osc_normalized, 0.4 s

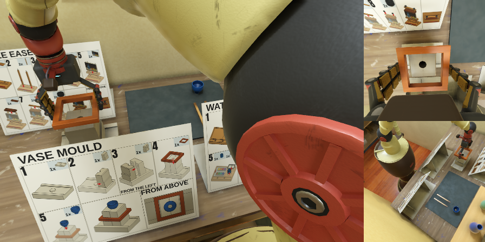R 659 270 190, 0 -1 -100, -9 -100 1, 123. Base. Camera 120 145 674, 61 -26 -75, -35 -94 4

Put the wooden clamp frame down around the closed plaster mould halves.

[-0.002, 0.028, -0.104, 0.000, 0.000, 0.000, -0.66, 0.000, 0.000, 0.000]
